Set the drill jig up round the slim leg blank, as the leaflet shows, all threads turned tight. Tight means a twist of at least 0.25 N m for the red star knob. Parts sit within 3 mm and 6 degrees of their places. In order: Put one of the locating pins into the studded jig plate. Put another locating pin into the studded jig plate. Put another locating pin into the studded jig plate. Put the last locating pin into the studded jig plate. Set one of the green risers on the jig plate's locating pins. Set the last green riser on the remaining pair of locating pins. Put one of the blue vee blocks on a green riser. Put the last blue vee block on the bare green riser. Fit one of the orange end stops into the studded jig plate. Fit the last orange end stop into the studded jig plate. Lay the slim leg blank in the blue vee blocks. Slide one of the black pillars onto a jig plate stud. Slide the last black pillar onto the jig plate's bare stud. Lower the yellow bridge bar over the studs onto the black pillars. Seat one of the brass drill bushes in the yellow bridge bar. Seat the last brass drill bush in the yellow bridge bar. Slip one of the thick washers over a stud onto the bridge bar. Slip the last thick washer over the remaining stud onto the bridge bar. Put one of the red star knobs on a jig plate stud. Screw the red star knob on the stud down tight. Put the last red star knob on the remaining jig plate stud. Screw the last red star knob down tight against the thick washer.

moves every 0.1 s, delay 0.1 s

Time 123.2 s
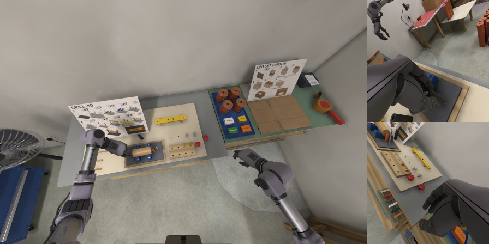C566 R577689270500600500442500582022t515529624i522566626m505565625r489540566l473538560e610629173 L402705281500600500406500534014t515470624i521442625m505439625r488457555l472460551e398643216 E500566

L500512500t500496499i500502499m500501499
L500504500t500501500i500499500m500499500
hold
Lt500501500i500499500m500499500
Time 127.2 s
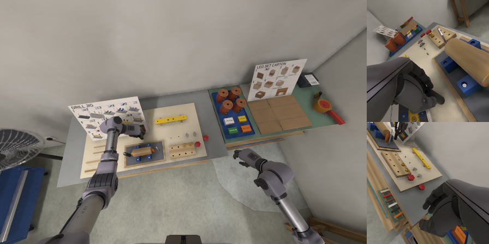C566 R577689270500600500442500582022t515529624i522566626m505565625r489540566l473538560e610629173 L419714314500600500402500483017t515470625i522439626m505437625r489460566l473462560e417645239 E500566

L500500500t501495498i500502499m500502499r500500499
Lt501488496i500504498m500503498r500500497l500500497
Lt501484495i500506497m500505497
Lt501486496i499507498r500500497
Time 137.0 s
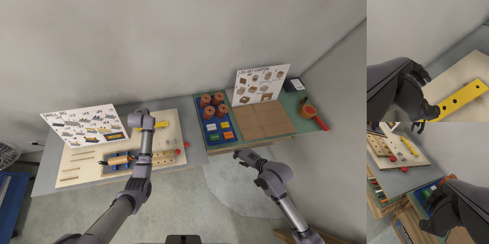C565 R579688272500600500443500582022t515529624i522566626m505565625r489540566l473538560e611629174 L438699341500600499517499401054t515488624i524419625m505418625r489460566l473462560e452649237 E500566

L500548500
L500538500
L500526500
L500514500
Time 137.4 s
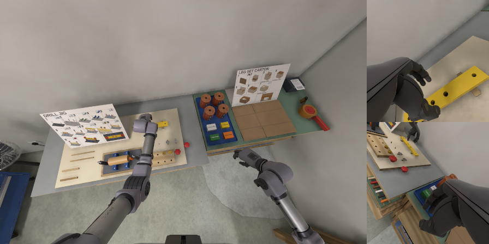C565 R579688272500600500443500582022t515529624i522566626m505565625r489540566l473538560e611629174 L438715341500600500517500401054t515488624i524419625m505418625r489460566l473462560e451649239 E500566

hold
hold
hold
hold
L499509500
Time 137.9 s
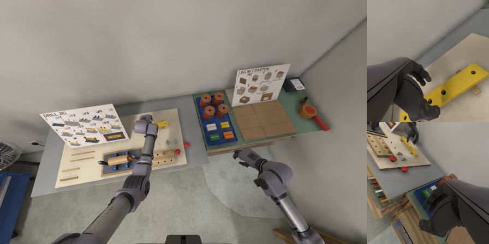C565 R579688272500600500443500582022t515529624i522566626m505565625r489540566l473538560e611629174 L438716341500600500517500401054t515488624i524419625m505418625r489460566l473462560e451649239 E500566

L499517500t500498500i500502500m500501500
L499520500t500494500i500505500m500505500
L500517500
L500511500i500505500m500505500
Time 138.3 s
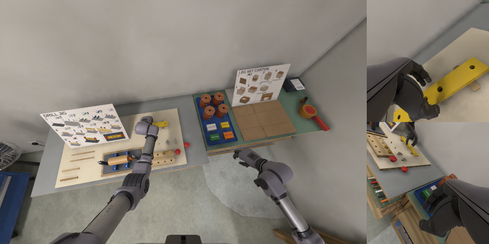C565 R580688272500600500443500582022t515529624i522566626m505565625r489540566l473538560e611629174 L438723341500600500517500401048t515484624i523422625m505421625r489460566l473462560e450648241 E500566

Lt500496500i500505500m500504500
L500500500i500505500m500504500
Lt500497500i500505500m500504500
Lt500497500i500502500m500504500
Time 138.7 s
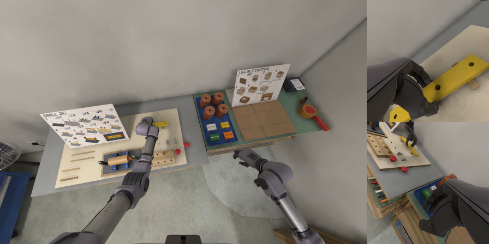C565 R579688272500600500443500582022t515529624i522566626m505565625r489540566l473538560e611629174 L438725341500600500517500401039t515480624i523427625m505426625r489460566l473462560e450647242 E500566

Lt500501500i500499500m500505500
Lt500493499i500504499m500502499
Lt502479495i499511497m500508497r500500497l500500498
Lt503467490i499516496m500513495
Lt503465488i499517495m500515494r500500497l500500497
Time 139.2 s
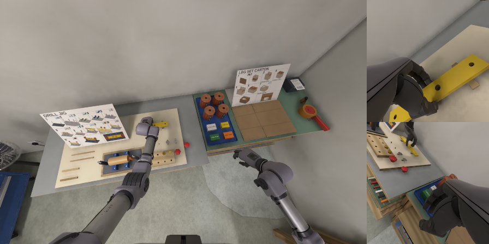C565 R580688272500600500443500582022t515529624i522566626m505565625r489540566l473538560e611629174 L438725341500600500517500401035t515479624i523429625m505429625r489460565l473462559e450647242 E500566

L499500500i499518495m500516494r500500497
Lt504466488r500500497l500500498
Lr500500497l500500498
Lr500500497l500500498
L499495498
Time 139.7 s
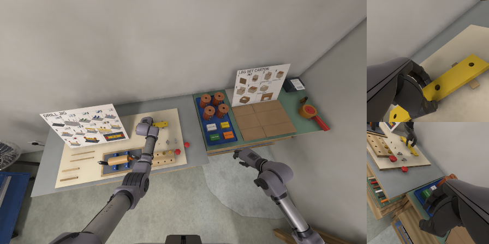C565 R580688272500600500443500582022t515529624i522566626m505565625r489540566l473538560e611629174 L438725341500600500517500401034t514478624i523429625m505429625r489460560l473462556e450647242 E500566

L498486494r500499498l500499498
L494479483
L488477467
L483479454r500499498l500499498
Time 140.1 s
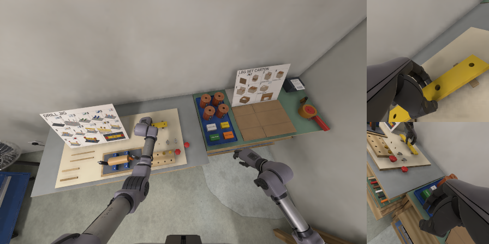C565 R580688272500600500443500582022t515529624i522566626m505565625r489540566l473538560e611629174 L437720338500600500517500401034t515478624i523429625m505429625r488459558l473461553e450650236 E500566

L482479449
L481479450
L478479451r500499499l500499499
L475479452
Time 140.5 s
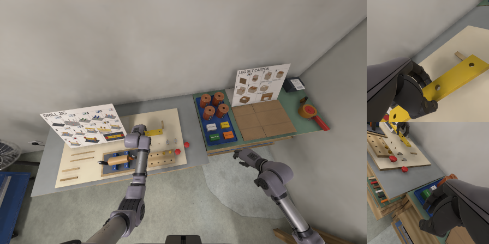C565 R580688272500600500443500582022t515529624i522566626m505565625r489540566l473538560e611628175 L429711318500600500517500401034t514478624i523429625m505429625r488458556l472460551e445656214 E500566

L472479455
L468479457
L464480459
L461479461
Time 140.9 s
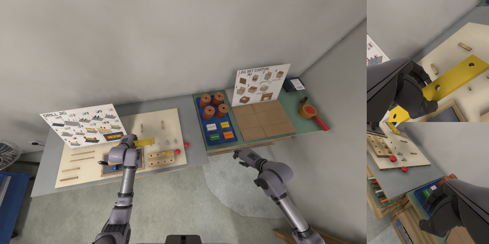C565 R580688272500600500443500582022t515529624i522566626m505565625r489540566l473538560e612628175 L418703298500600500517500401034t514478624i523429625m505429625r488457555l472460551e432655194 E500566

L461479464
L462480466
L463483467
L471492474
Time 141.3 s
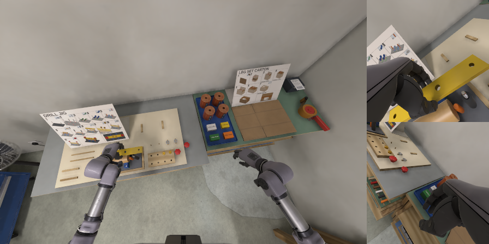C565 R580688272500600500443500582022t515529624i522566626m505565625r489540566l473538560e612628175 L402694282500600500517500401034t514478624i523429625m505429625r488457555l472460551e403641177 E500566

L484505486
L495511495
L499508499
L498503500
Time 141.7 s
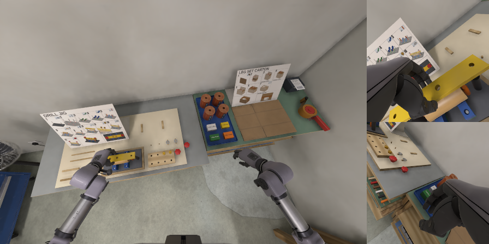C565 R580688272500600500443500582022t515529624i522566626m505565625r489540566l473538560e611629174 L394695275500600500517500401034t514478624i523429625m505429625r488457555l472460551e389628171 E500566

hold
L500500500
hold
hold
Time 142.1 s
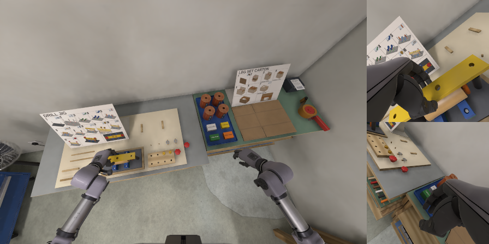C565 R580688272500600500443500582022t515529624i522566626m505565625r489540566l473538560e611629174 L394696274500600500517500401034t514478624i523429625m505429625r488457555l472460551e390629171 E500566

L499501501500500499500
L499504501
L499507501500499499500t506466488
L500507500
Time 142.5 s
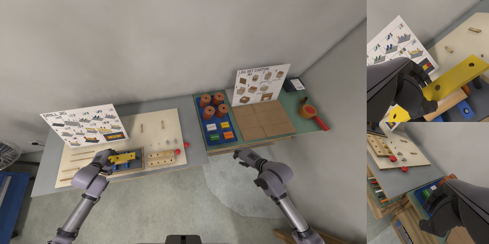C565 R579688272500600500443500582022t515529624i522566626m505565625r489540566l473538560e611629174 L393697275501600500517500401034t514478624i523429625m505429625r488457555l472460551e390629171 E500566

L500504500
hold
hold
hold
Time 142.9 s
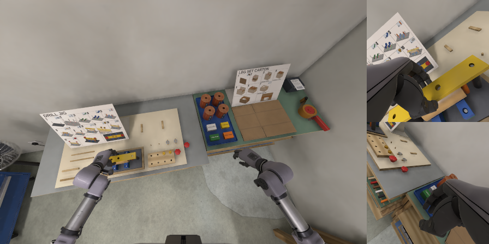C565 R579688272500600500443500582022t515529624i522566626m505565625r489540566l473538560e611629174 L393699275501600500518500402034t515478624i523429625m505429625r488457555l472460551e392631172 E500566

L500504500
L500509500
L500511500
L500510500t503474492i499514497m500512496
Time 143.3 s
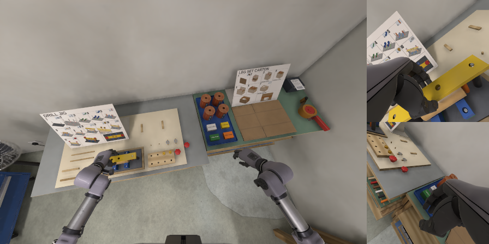C565 R580688272500600500443500582022t515529624i522566626m505565625r489540566l473538560e611629174 L393701275501600500518500402034t515478624i523429625m505429625r488457555l472460551e394632172 E500566

L500506500t501491498i500505499m500504499
Lt500501500i500499500m500499500
hold
Li500499500m500499500
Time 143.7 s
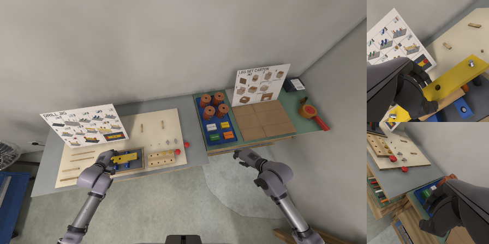C565 R579688272500600500443500582022t515529624i522566626m505565625r489540566l473538560e611629174 L393704275501600500518500402036t515479624i523428625m505428625r488457555l472460551e396634172 E500566

Lt501500500i500499500
Lt500502500i500497500m500497500
Lt500507500i501493500m500493500r500501503l500501502
Lt500509500i501492500m500491500r500501505l501502505
Lt500506500m500494500r500500506l501503506
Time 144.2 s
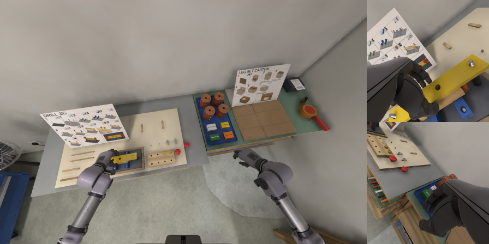C565 R579688272500600500443500582022t515529624i522566626m505565625r489540566l473538560e611629174 L393704275501600500518500402047t515484624i523422625m505422625r488458557l472460552e396634172 E500566

Li500498500m500498500r500501506l500502505
L500493500r500501505l500501504
L501483501t500498500r500502504l500500503
L507480511500504500500t500494500i500504500m500504500r500501503
